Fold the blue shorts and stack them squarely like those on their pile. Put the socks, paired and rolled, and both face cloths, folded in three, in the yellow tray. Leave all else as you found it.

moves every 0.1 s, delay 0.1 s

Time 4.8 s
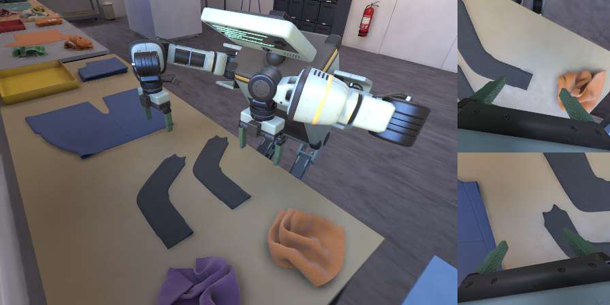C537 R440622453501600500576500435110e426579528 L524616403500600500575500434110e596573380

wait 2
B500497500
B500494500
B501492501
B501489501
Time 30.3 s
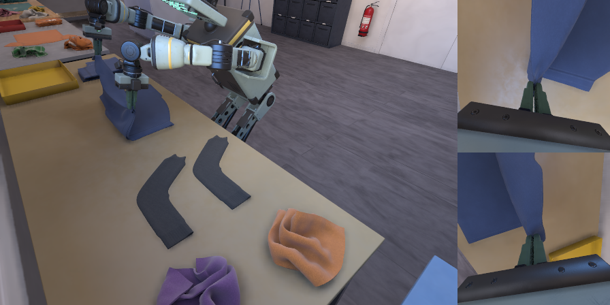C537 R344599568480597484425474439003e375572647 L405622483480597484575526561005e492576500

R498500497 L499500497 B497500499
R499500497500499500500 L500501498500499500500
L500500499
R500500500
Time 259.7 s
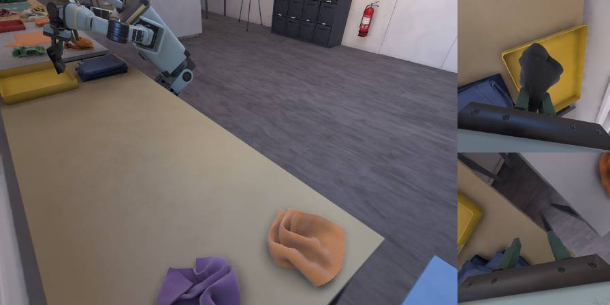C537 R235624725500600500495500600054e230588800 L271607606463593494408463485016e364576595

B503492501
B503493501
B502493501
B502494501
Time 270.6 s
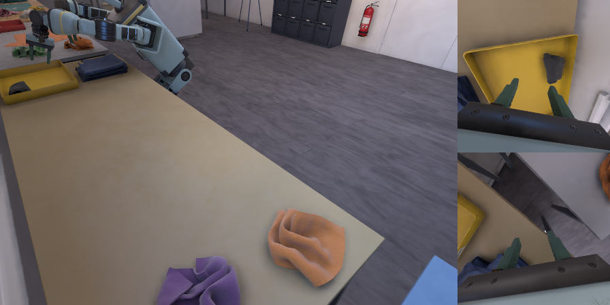C537 R232624724500600500494500600054e227588799 L252615596465593488412463472060e347576599

B499512502
B500513502
B500513502
L500500500 B499514502
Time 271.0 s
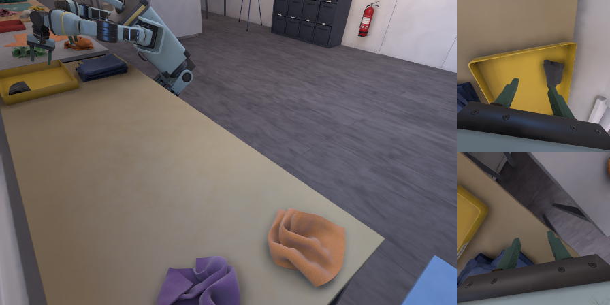C537 R235624719500600500493500600054e230588794 L256615591465593488412463471060e351576595

B499516502
B499517502
B499518502
B499519503
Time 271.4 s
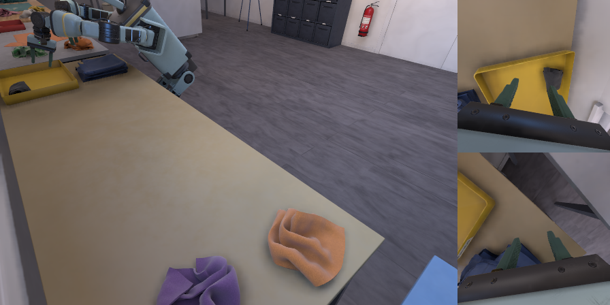C537 R240624712500600500493500600054e233588788 L261615584465593488412463471060e356576589

B499519503
B499520503
B498521503
B498523503
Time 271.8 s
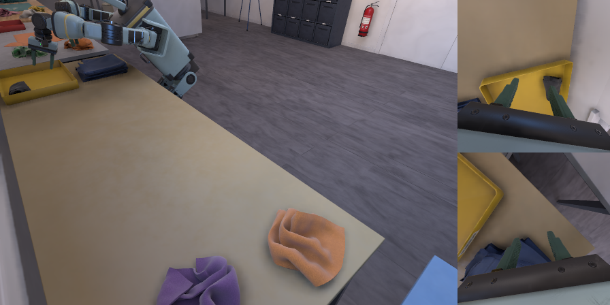C537 R244624705500600500492500600054e237588780 L266615577465593488412463470060e362576582

B499523503
B499524503
B499525504
B498526504
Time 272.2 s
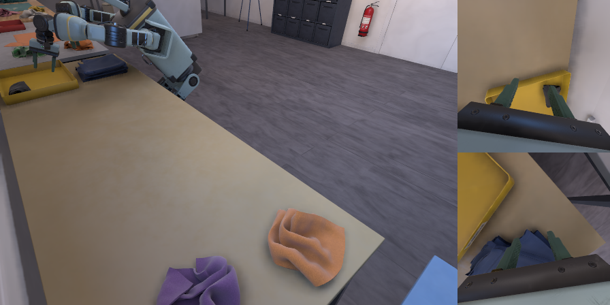C537 R251624694500600500491500600054e243588770 L274615567465593487413463469060e369576573

B498527504
B498528503
B499528504
B498529504
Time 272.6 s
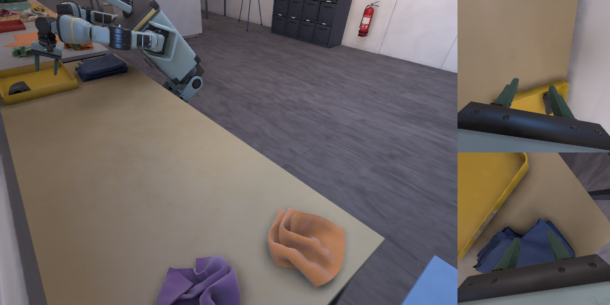C537 R258624683500600500490500599054e249588759 L283615556465593487413463468060e377576564

B498530504
B498531504
B498532505
B498532505
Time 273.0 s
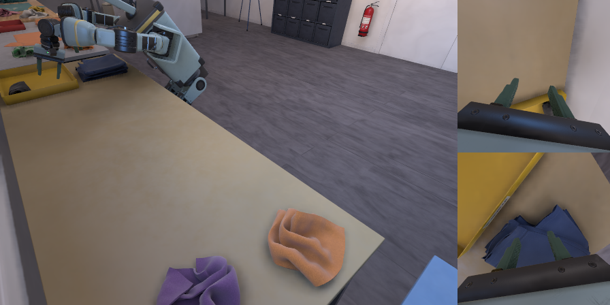C537 R266624670500600500488500599054e256588747 L293615544465593486413463467060e387576553

B498532504
B498533504
B498534505
B498535505
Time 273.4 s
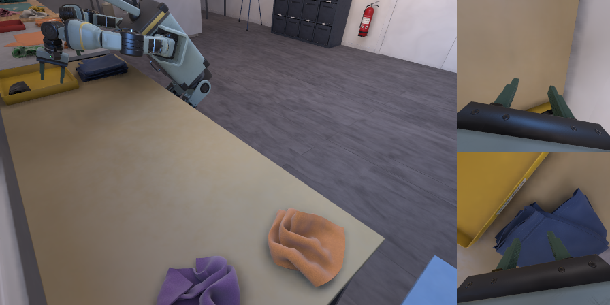C537 R275624657500600500487500599054e264588733 L304615531465593486414463466060e397576542

B498535505
B498536505
B498536505
B498537505
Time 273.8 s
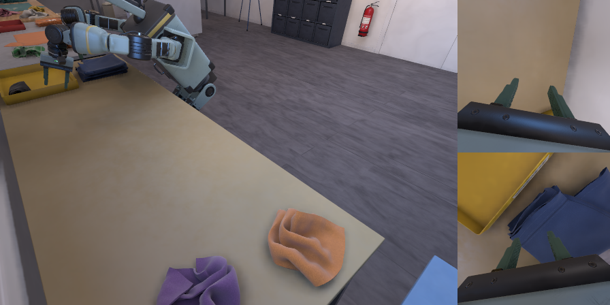C537 R284624645500600500486500599054e273588719 L314615519466593485414463464060e409576529

B498537505
B498538505
B497538506
B497539506
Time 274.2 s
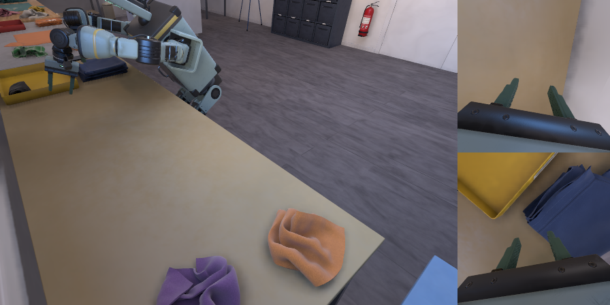C537 R295624630500600500484500599054e282588704 L327615505466593485415463463060e421576516

B498539505
B498539505
B497539506
B497540506
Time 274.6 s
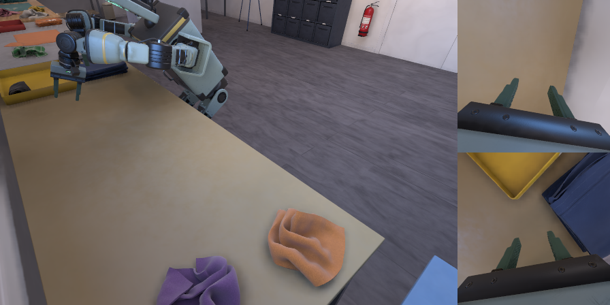C537 R308624612500600500482500598054e292588689 L342615488466593484416463461060e435576503

B498541505
B498540505
B498540506
B497541506
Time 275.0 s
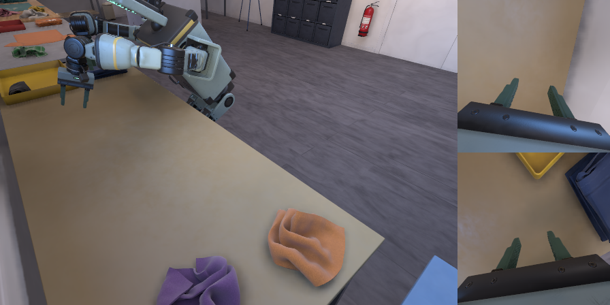C537 R320624597500600500481500598054e303588673 L356615473466593484416463460060e449576490

B497541506
B497541506
B498542506
B498542505
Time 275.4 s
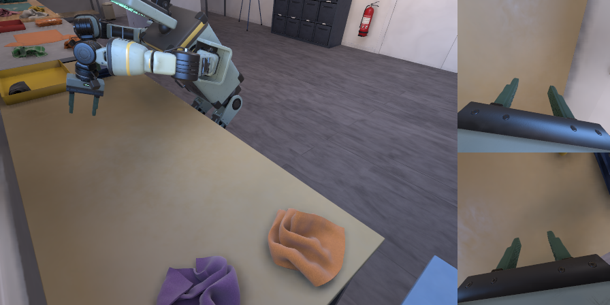C537 R333624581500600500479500598054e314588657 L371615458467593483417463459060e463576477

B498541505
B497541506
B497541506
B497542506
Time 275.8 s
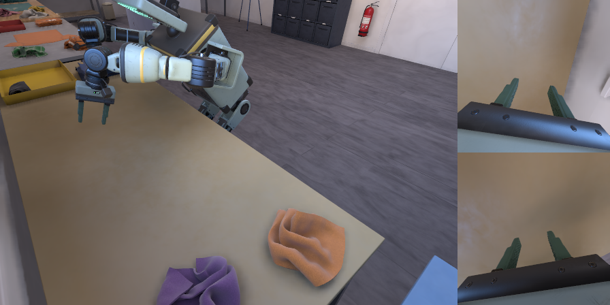C537 R345624566500600500477500597054e326588641 L386615443467593482418463457060e478576463

B498542506
B498541506
B497541506
B497541506
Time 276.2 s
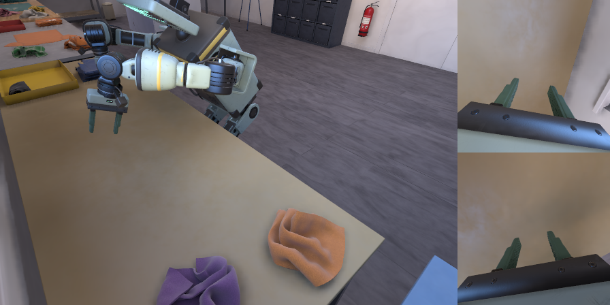C537 R359624550500600500475500597054e338588625 L402615428467593482419463456060e493576450

B497541505
B498541505
B498540506
B498539506
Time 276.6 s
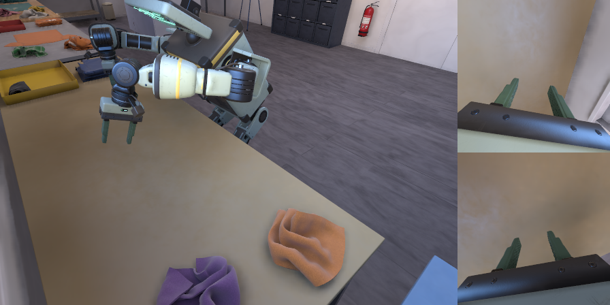C537 R371624537500600500474500597054e350588610 L415615416468593481419463454060e508576438

B497540505
B497540505
B498539506
B498539506
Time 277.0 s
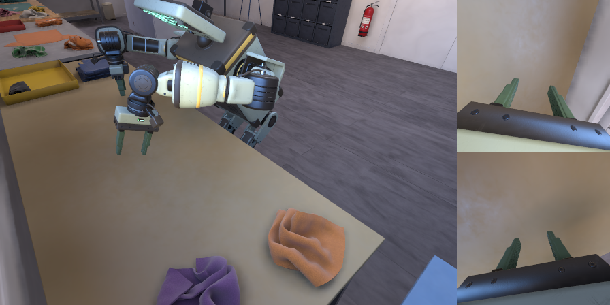C537 R384624523500600500472500596054e362588595 L431615403468593481420463453060e523576426

B498538505
B497538505
B497538505
B498537505
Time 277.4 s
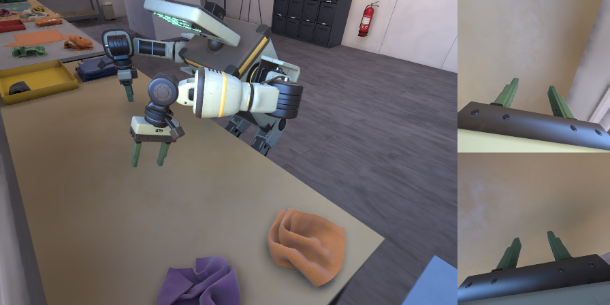C537 R398624508500600500470500596054e374588581 L448615388468593480421463452060e538576415

B498536505
B498536505
B498536505
B498535505
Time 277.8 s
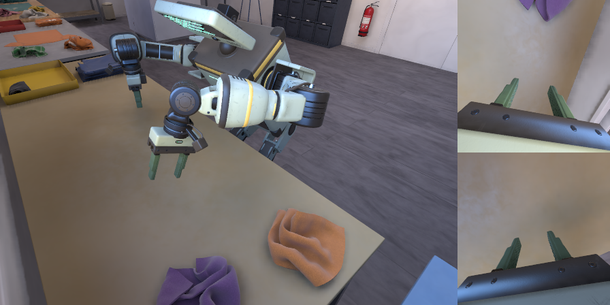C537 R411624495500600500469500595054e385588568 L462615376469593480422463450060e552576404

B498535505
B498534505
B498533505
B498532505
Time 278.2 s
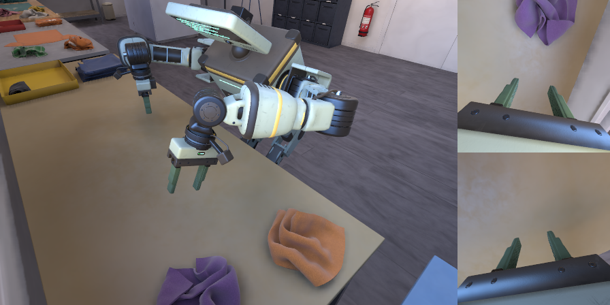C537 R423624483500600500468500595054e397588556 L476615365469593479422463449060e565576394

B498532504
B498531504
B498530504
B498530504
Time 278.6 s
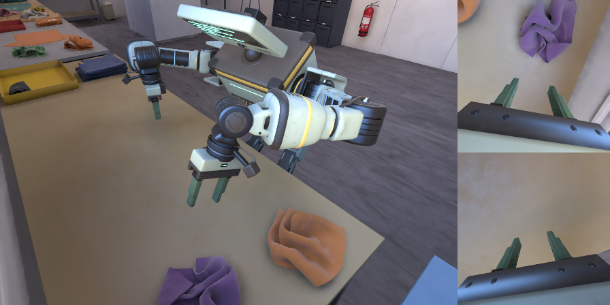C537 R433624474500600500466500594054e407588545 L487615356469593479423463448060e578576385

B498529504
B498528504
B499527504
B499526504
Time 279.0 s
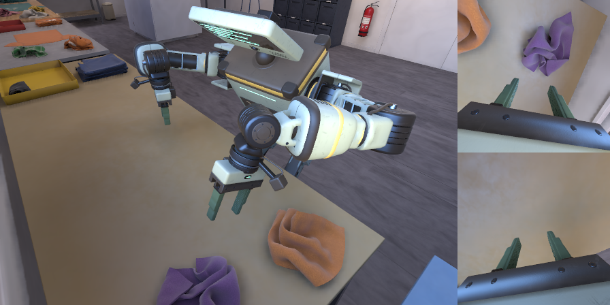C537 R445624463500600500465500594054e416588535 L500615346469593479424463447060e589576378

B498526504
B498525503
B499524503
B499523503
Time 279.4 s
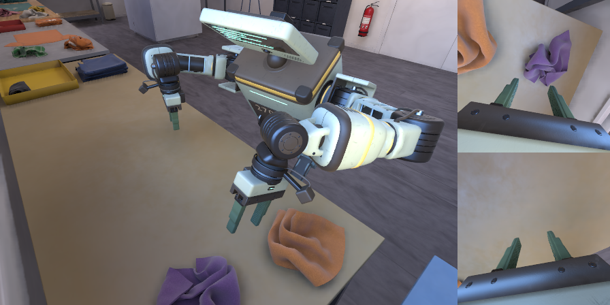C537 R454624455500600500464500593054e425588526 L511615339470593478424463446060e600576371

B499522503
B499521503
B499520503
B498520503
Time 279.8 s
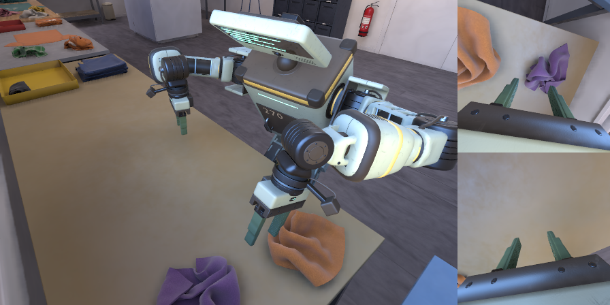C537 R461624448500600500463500593054e432588518 L519615333470593478425463446060e609576365

B498519503
B499517502
B500516502
B499515502
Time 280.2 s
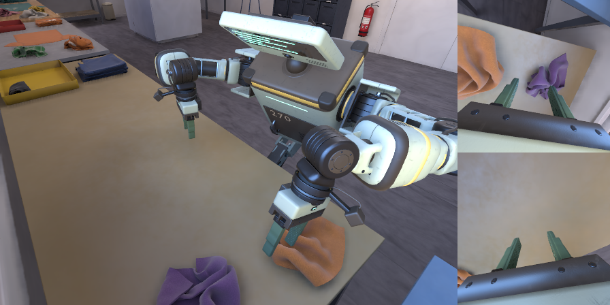C537 R468624442500600500463500593054e439588512 L528615327470593478425463445060e616576360

B499515502
B499514502
B499512502
B499511502
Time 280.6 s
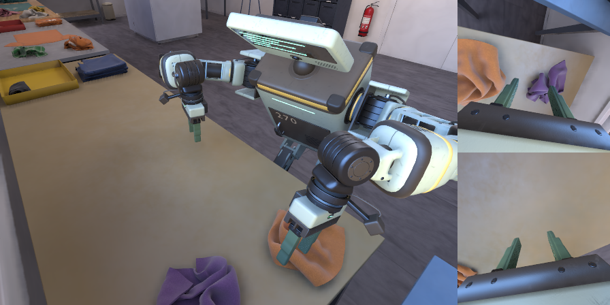C537 R474624437500600500462500592054e444588507 L534615322470593478426463445060e622576356

B500510501
B500509501
B500508501
B499507501
